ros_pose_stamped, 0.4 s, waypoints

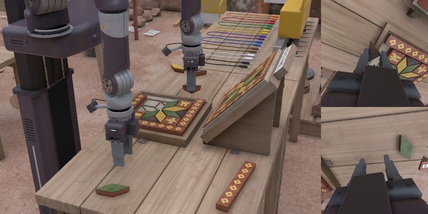R 348 -320 59, -1 0 -100, 10 -99 -1, 50. L 383 140 81, 0 0 -100, 28 -96 0, 32. Base. Camera 847 -1184 711, -36 81 -45, 92 39 -3
right_pose: {position: {x: 0.3479, y: -0.3202, z: 0.0586}, orientation: {x: -0.999, y: -0.051, z: 0.004, w: 0.003}}
right_gripper: {position: 0.0498}
left_pose: {position: {x: 0.3827, y: 0.1400, z: 0.0809}, orientation: {x: -0.990, y: -0.144, z: -0.002, w: 0.001}}
left_gripper: {position: 0.0318}
base: {forward: 0.0000, left: 0.0000, turn_left: 0.000}

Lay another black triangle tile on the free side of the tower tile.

right_pose: {position: {x: 0.3607, y: -0.4106, z: 0.0562}, orientation: {x: -0.998, y: -0.061, z: 0.004, w: 0.002}}
left_pose: {position: {x: 0.3250, y: 0.0736, z: 0.0794}, orientation: {x: -1.000, y: -0.012, z: 0.001, w: 0.004}}
left_gripper: {position: 0.0000}
base: {forward: -0.0001, left: -0.0001, turn_left: 0.000}
